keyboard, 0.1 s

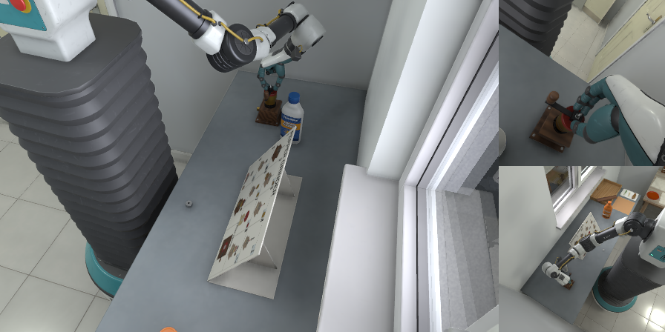R 58 738 1007, -3 100 -7, -96 -1 28, 15, tips 15 31 125, 23 61 126, 7 60 125, -10 43 56, -22 42 51. Base. Camera 873, -1 75 66, 100 2 0

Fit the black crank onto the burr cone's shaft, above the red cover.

> z4 thumb 0 -2 0 index 0 2 0 middle 0 2 0
